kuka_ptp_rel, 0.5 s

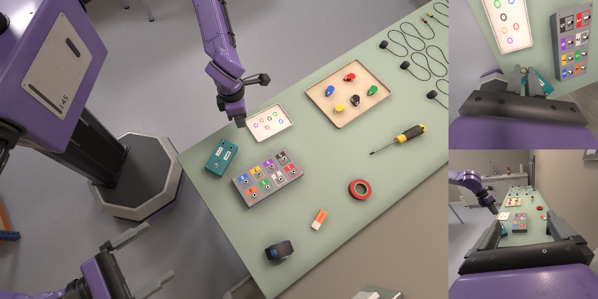R joints 137 130 50 127 116 53 -80, 443 -339 268, 71 70 -11, 71 -70 12, 94. L joints 92 30 81 96 55 85 61, 548 54 102, 24 -9 -97, 27 -95 16, 14. Torso joints 729. Camera 580 -318 820, -8 35 -93, 98 19 -1

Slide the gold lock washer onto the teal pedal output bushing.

R: PTP_REL {A1 -0.06, A2 0.05, A3 0.08, A4 0.11, A5 -0.04, A6 -0.02, A7 0.07}
L: PTP_REL {A1 1.27, A2 -11.74, A3 -2.14, A4 -8.58, A5 7.98, A6 6.06, A7 -17.87}
L: GRIP(13.2)
